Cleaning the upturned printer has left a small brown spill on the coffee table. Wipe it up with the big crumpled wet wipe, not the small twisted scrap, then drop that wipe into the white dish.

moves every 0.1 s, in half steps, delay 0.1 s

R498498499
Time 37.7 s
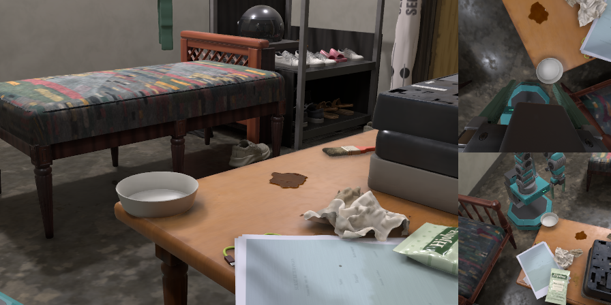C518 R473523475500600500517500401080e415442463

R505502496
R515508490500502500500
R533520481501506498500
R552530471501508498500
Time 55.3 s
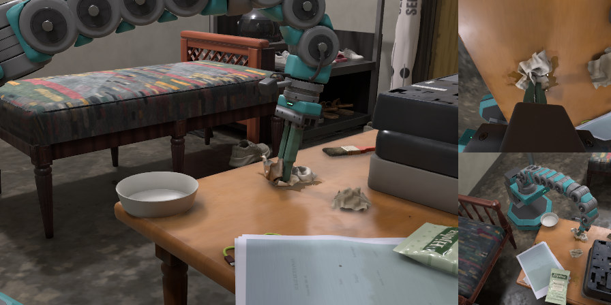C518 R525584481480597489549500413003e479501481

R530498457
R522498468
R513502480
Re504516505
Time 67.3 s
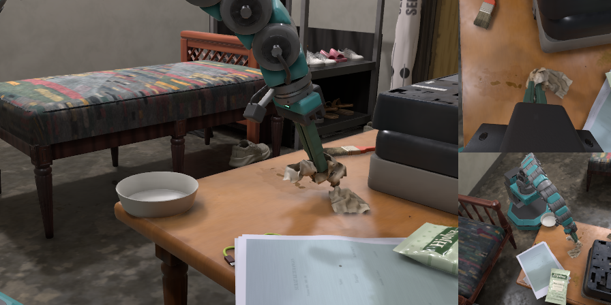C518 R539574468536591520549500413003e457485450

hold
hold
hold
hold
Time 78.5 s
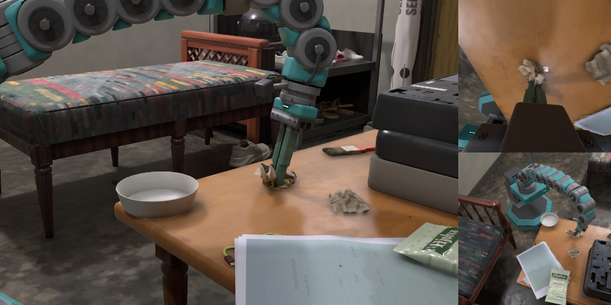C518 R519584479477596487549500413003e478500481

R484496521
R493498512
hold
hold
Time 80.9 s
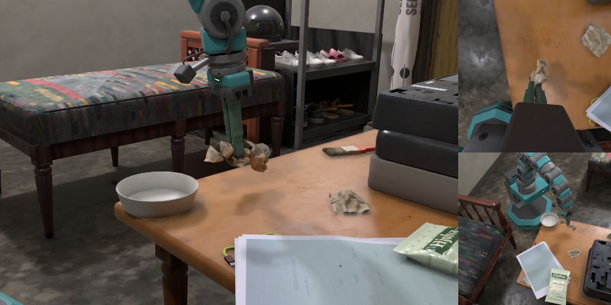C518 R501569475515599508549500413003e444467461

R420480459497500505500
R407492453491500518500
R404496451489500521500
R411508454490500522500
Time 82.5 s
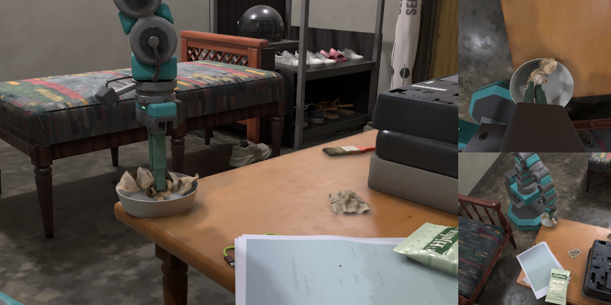C518 R470580459500600500549500413003e429464453

hold
R497508496
R497516496500500500533
R496512498
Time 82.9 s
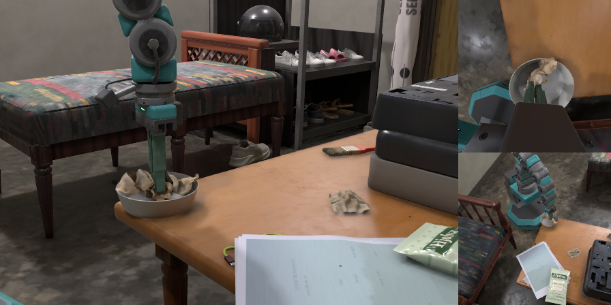C518 R470581459500600500549500413003e429465452

hold
hold
hold
hold
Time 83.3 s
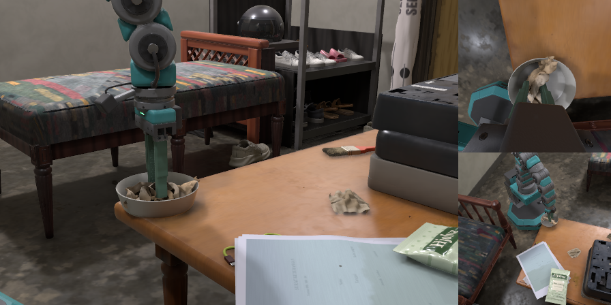C518 R470582459500600500549500413028e430466452

hold
hold
R500496500500500500506
R500486500
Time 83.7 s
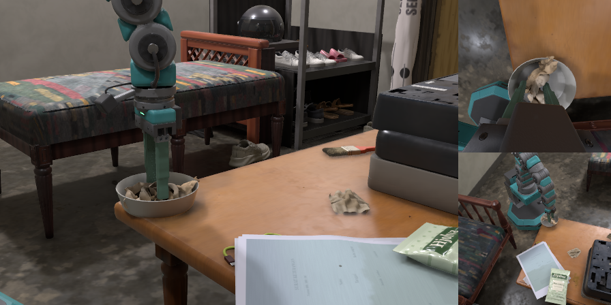C518 R470582459500600500549500413036e430466452

R498470499500500500522
R500444500
R501422498501500498525
R498412499
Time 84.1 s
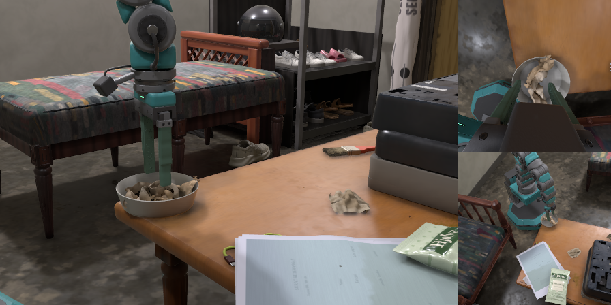C518 R470573459500600500549500413062e427462452

R498416499500498500513
R498438499
R501462498499500502500
R498482499
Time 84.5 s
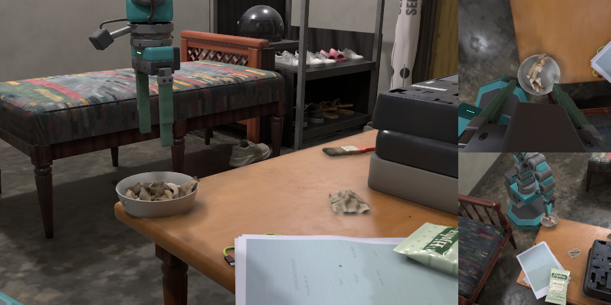C518 R470557459501600500550500413080e419454452

hold
hold
hold
hold
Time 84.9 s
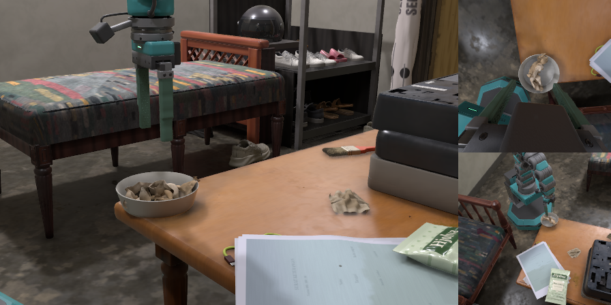C518 R470556459500600500549500413080e419453452

hold
hold
hold
hold
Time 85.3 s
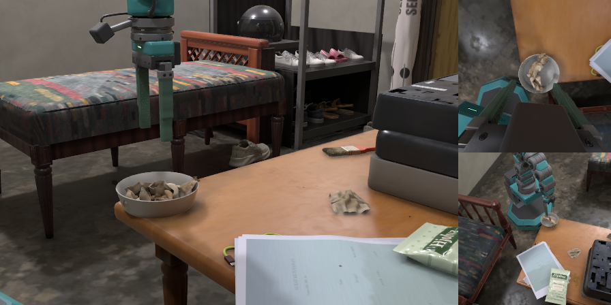C518 R470556459500600500549500413080e419453452

hold
hold
hold
hold
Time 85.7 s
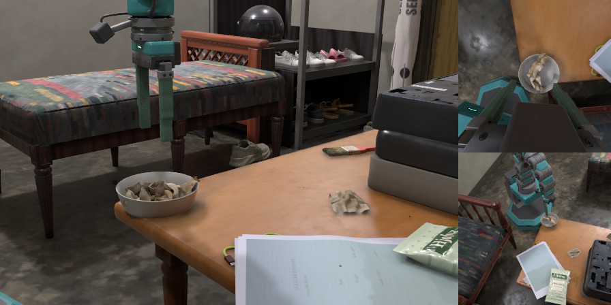C518 R470556459500600500549500413080e419453452

hold
hold
hold
hold
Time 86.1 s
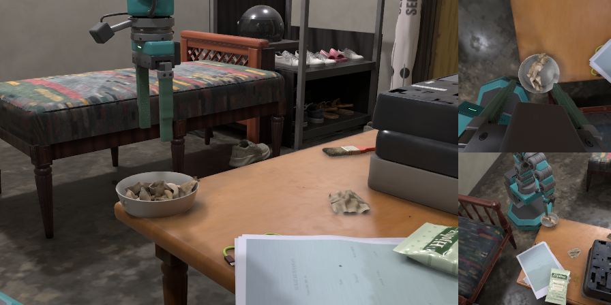C518 R470556459500600500549500413080e419453452

done
